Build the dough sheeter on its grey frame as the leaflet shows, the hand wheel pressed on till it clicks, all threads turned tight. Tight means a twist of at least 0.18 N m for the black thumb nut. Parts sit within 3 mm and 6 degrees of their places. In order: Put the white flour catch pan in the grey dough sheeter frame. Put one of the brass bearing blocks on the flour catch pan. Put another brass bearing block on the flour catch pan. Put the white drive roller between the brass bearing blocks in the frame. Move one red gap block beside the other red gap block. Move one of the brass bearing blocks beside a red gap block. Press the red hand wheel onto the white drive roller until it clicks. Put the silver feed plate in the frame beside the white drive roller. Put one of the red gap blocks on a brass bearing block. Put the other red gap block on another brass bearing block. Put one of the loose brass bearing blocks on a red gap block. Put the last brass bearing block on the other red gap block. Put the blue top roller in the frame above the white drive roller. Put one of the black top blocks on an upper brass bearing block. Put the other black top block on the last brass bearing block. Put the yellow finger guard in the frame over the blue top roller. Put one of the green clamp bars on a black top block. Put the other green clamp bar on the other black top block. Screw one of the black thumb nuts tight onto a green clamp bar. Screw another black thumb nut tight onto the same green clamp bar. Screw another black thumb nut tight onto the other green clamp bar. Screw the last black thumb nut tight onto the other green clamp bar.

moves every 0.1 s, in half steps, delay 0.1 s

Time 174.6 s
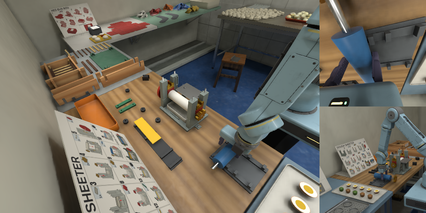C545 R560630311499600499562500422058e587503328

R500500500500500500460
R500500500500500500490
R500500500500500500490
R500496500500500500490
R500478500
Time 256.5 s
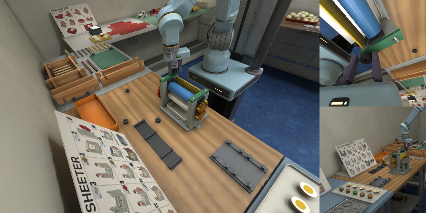C545 R506588391501600500407501464034e559482420

R510500490500392500500
R512500494499392502500
R513500495499392502500
R514500497500392500500
R513500502500394500500
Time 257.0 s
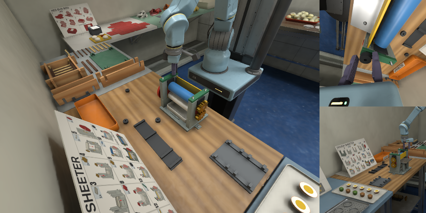C545 R509588389499600501483501401034e557481424

R514500505500394500500
R513500506500392500500
R512500508500394500500
R509500511500396500500
R506500512500398500500
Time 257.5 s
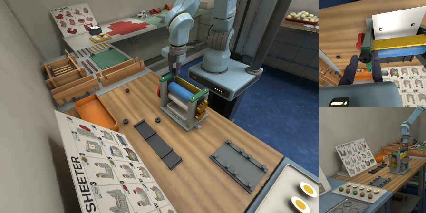C545 R512588390498600500575501433034e557480430

R502500511500404500500
R499500512500414500500
R496500509500426500466
R497500505500458500500
R499500502500486500500
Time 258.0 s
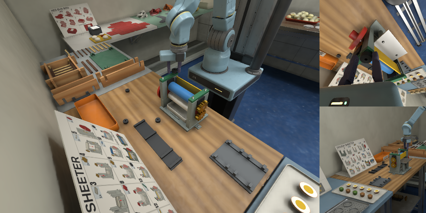C545 R512588393498600499599502514032e556479434

hold
R500500500
hold
R500500500500506500500
R499500497500532500500
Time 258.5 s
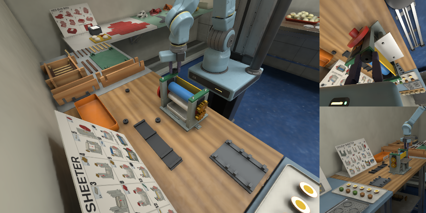C545 R512588393498600499598502520025e555479434

R500500493500564500500
R498500492500586500500
R497500491500598500500
R496500492500600500500
R494500491500602500500
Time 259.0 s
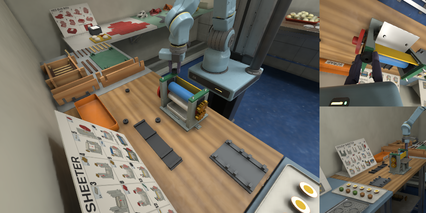C545 R512588391498600500591502459025e556480431

R493500493500606500500
R492500494500608500500
R492500497500608500500
R491500499500606500500e508504478
R492500502501608498500
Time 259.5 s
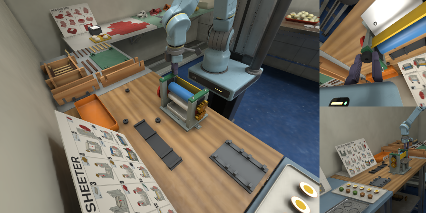C545 R509588390499600501514501401025e556481427

R492500502501608498500
R493500503501606498500
R494500505501608498500
R495500507501608498500
R498500506501608498500
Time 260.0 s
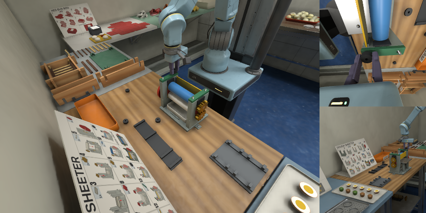C545 R506588391500600501422500437025e558482422

R500500507501606498500
R503500507501608498500
R505500506499608497500
R505500506499610497500e521506476
R507500505499610497500
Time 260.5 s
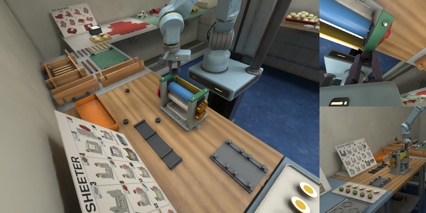C545 R506588394500600500406500533025e562482418

R508500503499608497500
R509500501498598499500
R508500498500582500500e531514466
R504498498500552500500e527514465
hold
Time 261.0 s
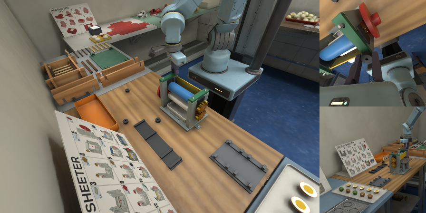C545 R508588396500600499472501596025e570485410

hold
R498498496498500499500
hold
R498498496499500502510
hold
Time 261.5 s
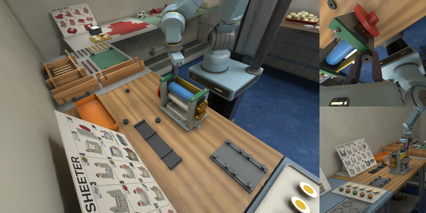C545 R509588396501600499480501598025e571486408

R501500496498498499500e504504491
hold
hold
R495500497497472501500e495500504
R491500499499438502500
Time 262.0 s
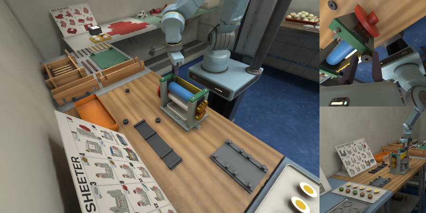C545 R508588396501600499478501597035e572486407

R488500496499414502500
R487500494498398499500
R490500490498392499500
R494500488499392502500
R496498488499392502500
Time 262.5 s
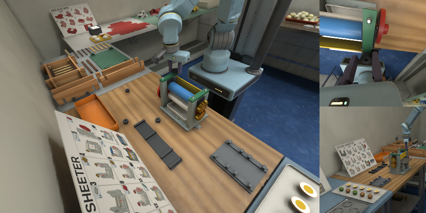C545 R506588394501600499410502544035e565484413

R497500486500392500500
R500500486500394500500
R505500486500392500500
R508500488498392499500
R508500488498394499500
